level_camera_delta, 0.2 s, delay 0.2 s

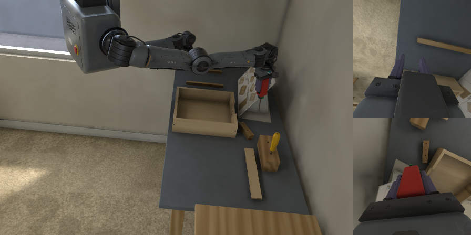R 511 918 1490, 10 99 6, -87 12 -47, 46. L 140 1067 1884, 1 100 0, 100 -1 -2, 40. Base. Camera 1192, 5 61 79, 100 -8 0

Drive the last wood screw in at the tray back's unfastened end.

R461538502497496510490 L501500500500500500500 B500500500
